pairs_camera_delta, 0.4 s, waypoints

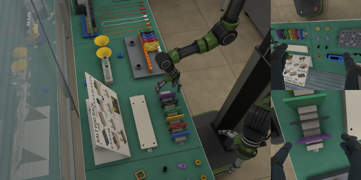R 192 5 1460, -11 71 69, -99 2 -17, 118, tips 0 -68 145, 12 67 147, -12 67 147. L 356 236 960, -18 36 92, 5 93 -35, 126, tips 0 75 145, 12 -74 147, -12 -74 147. Base. Camera 1299, 0 -56 -83

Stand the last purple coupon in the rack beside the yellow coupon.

R: position x=-1 y=+16 z=+24 rotation rx=+1.1 ry=+7.3 rz=-4.4 thumb thumb_x=+0 thumb_y=+1 thumb_z=+0 index index_x=+0 index_y=+0 index_z=+0 | L: position x=+0 y=+0 z=+0 | base forward=+0 left=+0 turn_left=+0.0
